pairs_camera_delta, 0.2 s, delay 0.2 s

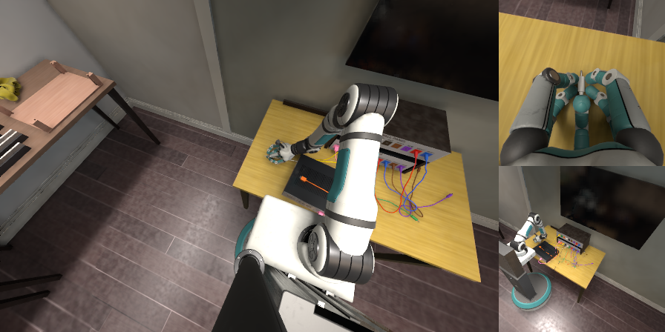R 126 -59 977, -71 18 68, 65 -20 73, 22, tips 0 -22 146, 22 -7 147, 9 12 146, 12 -17 93, -15 -6 146. Base. Camera 1637, 0 -42 -91

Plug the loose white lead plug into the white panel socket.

position x=-1 y=+1 z=+4 rotation rx=-0.1 ry=+0.2 rz=-0.1 grip=+6 thumb thumb_x=+0 thumb_y=+0 thumb_z=+0 index index_x=+0 index_y=+0 index_z=+0 middle middle_x=+5 middle_y=+8 middle_z=+2 ring ring_x=+0 ring_y=+0 ring_z=+1 little little_x=-5 little_y=+3 little_z=+1 | base forward=+0 left=+0 turn_left=+0.0
